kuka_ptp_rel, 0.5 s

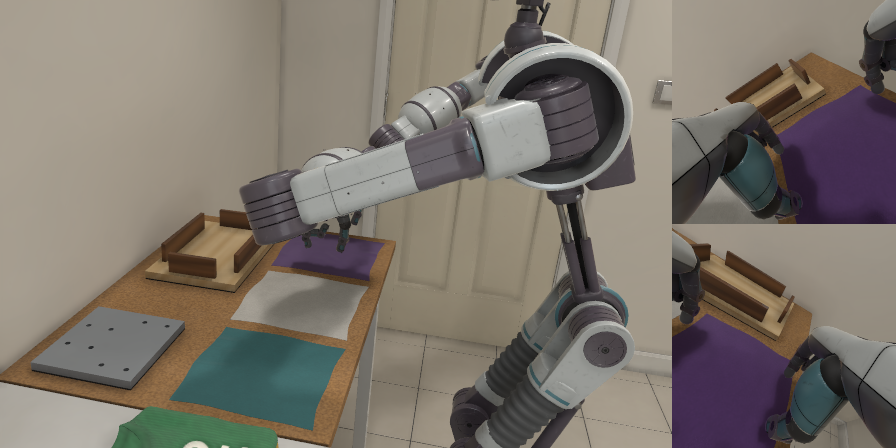R joints 77 88 -90 132 28 -46 74, 496 -376 75, 0 6 -100, 100 -3 -1, 42, tips 22 15 153, 22 100 154, 9 55 93. L joints 88 13 -100 118 29 -95 106, 498 -176 72, -1 -4 -100, -100 3 1, 42, tips 21 -15 153, 21 -100 155, 8 -54 93. Torso joints 503. Base. Camera 209 1259 697, 17 -92 -36, -98 -20 6

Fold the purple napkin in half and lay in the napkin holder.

R: PTP_REL {A1 -1.35, A2 -0.86, A3 -0.59, A4 -1.25, A5 -2.35, A6 1.00, A7 1.49}
R: GRIP(41.6)
L: PTP_REL {A1 -1.07, A2 -0.08, A3 -0.87, A4 -1.23, A5 -1.43, A6 1.36, A7 -0.41}
L: GRIP(42.2)
